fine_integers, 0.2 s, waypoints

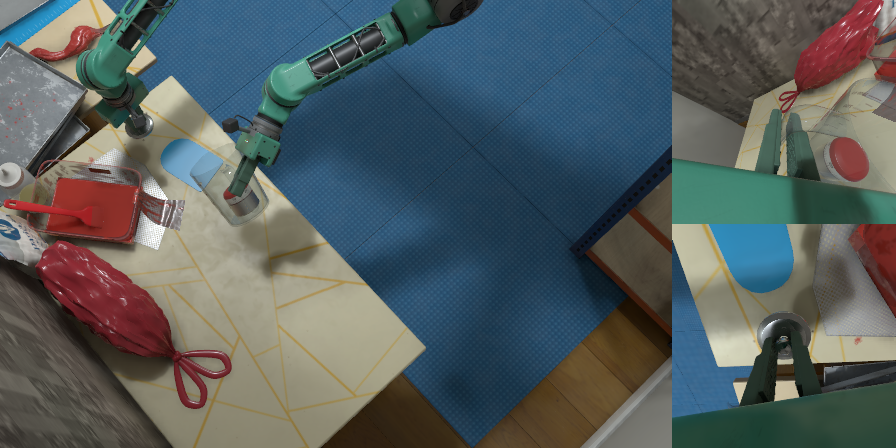R 462 -272 69, 1 10 -100, 100 -8 1, 19. L 528 71 247, 94 7 -33, -22 -62 -75, 9. Base. Camera 859 553 1779, -25 -17 -95, -54 84 -1
46201,-27171,6876,-22570,-20917,-1154,1868,52766,7142,24686,-19938,9073,-13649,897,0,0,0

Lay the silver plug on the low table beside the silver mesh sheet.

46345,-29130,3981,-22672,-21568,-185,0,52800,7161,24755,-19951,9062,-13665,1,3,2,0
